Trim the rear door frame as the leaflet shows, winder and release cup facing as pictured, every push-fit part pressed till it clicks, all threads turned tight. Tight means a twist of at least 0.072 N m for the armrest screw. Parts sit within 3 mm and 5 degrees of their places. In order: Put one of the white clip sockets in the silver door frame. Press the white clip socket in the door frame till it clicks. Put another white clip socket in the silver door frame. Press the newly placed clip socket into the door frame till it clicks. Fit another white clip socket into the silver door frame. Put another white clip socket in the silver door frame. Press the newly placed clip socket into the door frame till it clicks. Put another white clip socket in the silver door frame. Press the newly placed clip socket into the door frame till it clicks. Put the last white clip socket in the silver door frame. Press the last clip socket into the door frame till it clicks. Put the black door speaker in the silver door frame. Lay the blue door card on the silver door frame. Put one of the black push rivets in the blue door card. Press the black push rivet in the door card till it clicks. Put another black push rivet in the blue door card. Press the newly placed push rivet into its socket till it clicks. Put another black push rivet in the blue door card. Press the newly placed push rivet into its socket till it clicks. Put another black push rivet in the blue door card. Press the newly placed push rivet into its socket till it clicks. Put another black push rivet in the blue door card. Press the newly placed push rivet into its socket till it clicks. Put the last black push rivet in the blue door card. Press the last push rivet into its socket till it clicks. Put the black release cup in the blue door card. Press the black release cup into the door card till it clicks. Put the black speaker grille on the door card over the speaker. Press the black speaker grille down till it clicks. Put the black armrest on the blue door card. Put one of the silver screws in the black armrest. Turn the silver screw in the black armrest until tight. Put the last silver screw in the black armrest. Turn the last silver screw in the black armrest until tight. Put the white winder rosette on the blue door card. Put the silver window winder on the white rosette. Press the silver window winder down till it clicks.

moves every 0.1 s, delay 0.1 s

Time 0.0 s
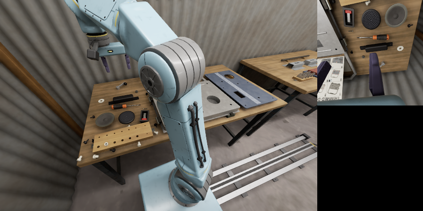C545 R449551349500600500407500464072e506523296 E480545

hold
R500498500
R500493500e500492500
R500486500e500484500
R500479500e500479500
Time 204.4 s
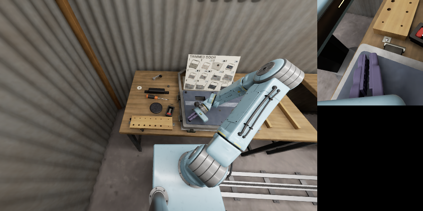C555 R550661335424548456450500587004e605562328 E500555

R500509500
hold
R500509500501500498500
hold
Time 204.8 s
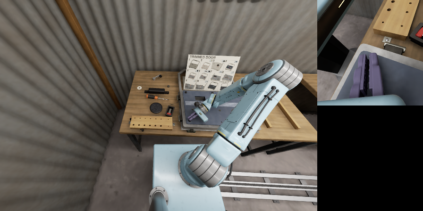C555 R550661336423547456451500587005e605563329 E500555

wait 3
R500510500
hold
hold
R500503499
R498495500503500497508
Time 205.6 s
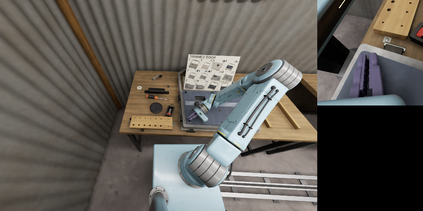C555 R550661336423546456451501587005e605563329 E500555

R486488502504502495500
R471485503505504491500
R454492506506506486500
R443500508508508483500
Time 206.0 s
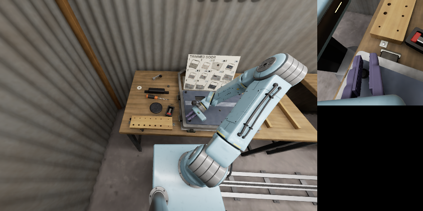C555 R541656336427557462454500589013e593552328 E500555

R438504508508509482500
R438504507507509481500
R440504507506509482500e442484509
R442503507506509482500e442489507
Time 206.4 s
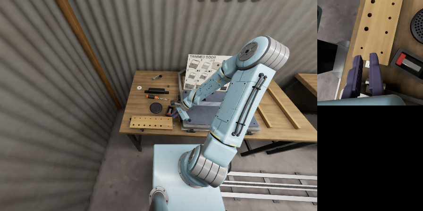C555 R514658339442578478466501594013e569543331 E500555

R451502506505507485500e446491503
R461501505503505488500e449492499
R468502504502505490500e449492495
R469502504502505490500e446492491
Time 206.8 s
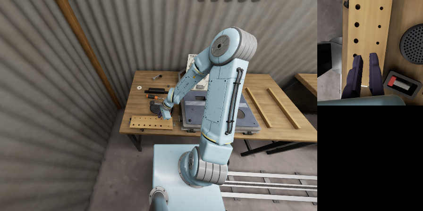C555 R495659340458590489475501597013e545539331 E500555

R469502503502504490500e445493487
R471501503502504491500e445495484
R472501503502504491500e448497482
R472501503502504491500e450500480
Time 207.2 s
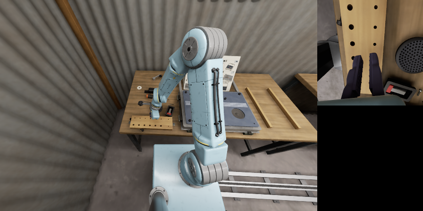C555 R482660342471595494482500598013e522537323 E500555

R470502503501504490500e450503478
R469502503501505490500e451506478
R469502503501505490500e455508479
R467501503501505489500e458511480
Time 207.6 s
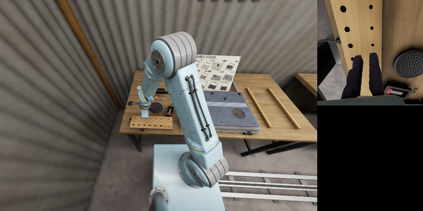C555 R469660342484599498489501599013e502539314 E500555

R458502504501506486500e453519480
R450503505501507483500e446528479
R456507504501506485500
R468512502501505489500
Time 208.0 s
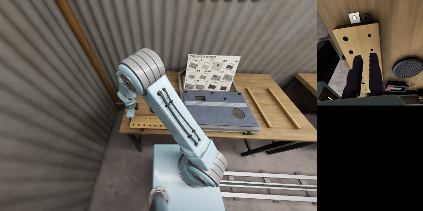C555 R449661344506600500498500600013e481550305 E500555

R483514502500503494500
R493514501
R499509500
hold
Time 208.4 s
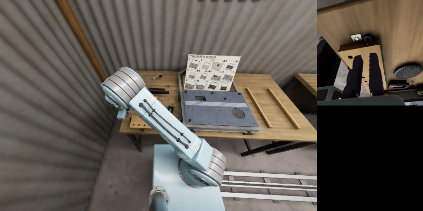C555 R443667344514599500501500600013e474557304 E500555

hold
hold
R501504501
R501510501
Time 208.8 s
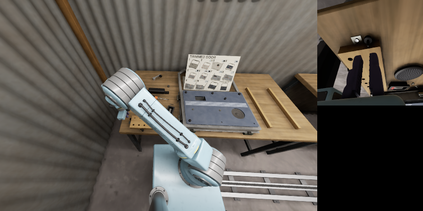C555 R443667344514599500501500600013e474557304 E500555

R501517501
R501521500
R501519500
R501514500
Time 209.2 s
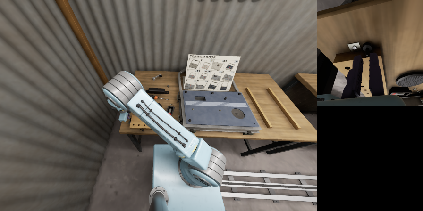C555 R443674344514599500501500600013e472561306 E500555

R501510501
R500505501
R500502500
hold
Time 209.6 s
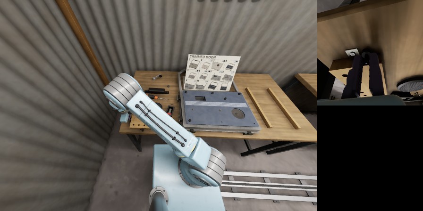C555 R443678345514599500501500600013e471564307 E500555

R500501500500500500487
R500500500
hold
hold
hold
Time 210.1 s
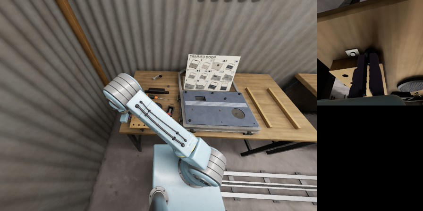C555 R443678345514599500501500600005e471564307 E500555

hold
R500493500
R500485501500499501500
R500483504500497508500
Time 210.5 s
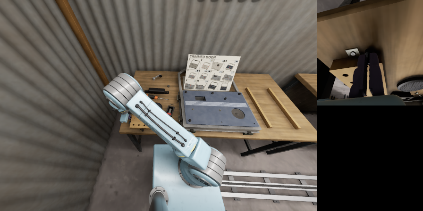C555 R443676345514599500501500600005e472562307 E500555

R500487508500494516500
R501495511499492521500
R500501511498491522500e540493538
R500503512498491522500e544500543
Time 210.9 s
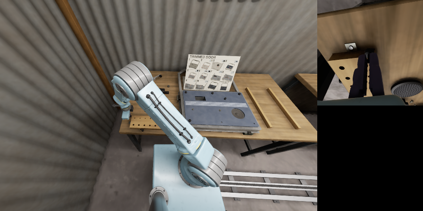C555 R443672348490599499491500600005e486556319 E500555

R501503511498492521500e548506546
R501502510497492521500e553513548
R501502509496492520500e557520548
R501502510495492520500e559529546
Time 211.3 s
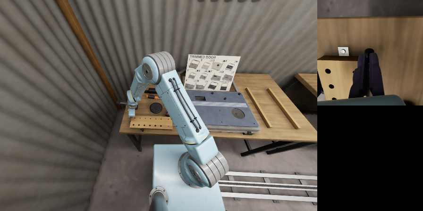C555 R443673353461592491479500598005e507561339 E500555

R501501511494491522500e562538545
R502501511494491524500e561544540
R502501511492490526500
R502501513490488528500
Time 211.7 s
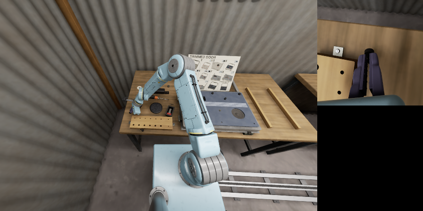C555 R444674356439576479467500595005e525573353 E500555

R504503513490489526500
R504505510491492521500
R502508506494495513500
R501511502497497506500
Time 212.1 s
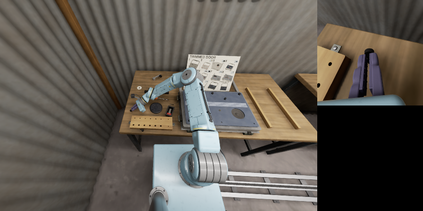C555 R445675362421544458453500588005e544602363 E500555

R500510500
R500507500
R500504500
hold
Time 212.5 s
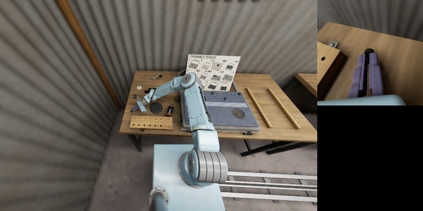C555 R445679362420541455451500587005e544605364 E500555

hold
R500500500500500500506
hold
R500501501500500500510
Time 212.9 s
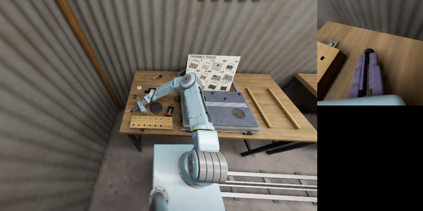C555 R445679362420541455451500587005e544606364 E500555

R499501501500500500506
hold
hold
hold
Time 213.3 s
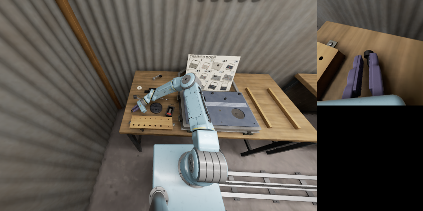C555 R445679362420541455451500587012e544606364 E500555

R500500501
hold
hold
R500497499
R500493499500500498511
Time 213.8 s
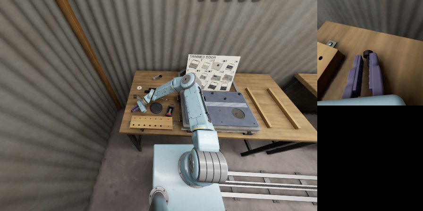C555 R445679363420541455451500587012e544606364 E500555

R499489500505501490500
R497488500510501481500
R496487499513501474500e458435481
R497488500514501471500e445434471
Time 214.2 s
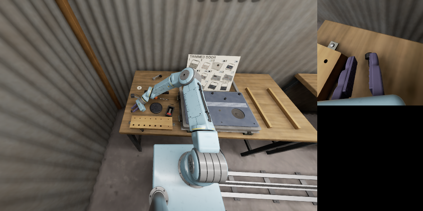C555 R444675362430560461452500588023e533585359 E500555

R498488501515501470500e437438461
R497487501515501469500e435448455
R498487501515501469500e436461453
R498486502515501469500e440473453
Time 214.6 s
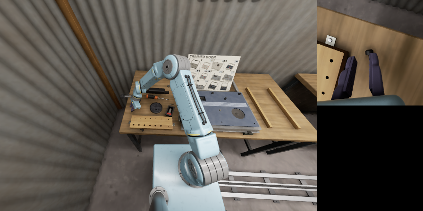C555 R443670363458588477453500588023e513566346 E500555

R499492501513501473500e448487459
R500500501510501479500e456499468
R500508501506501488500
R500512501503500494500
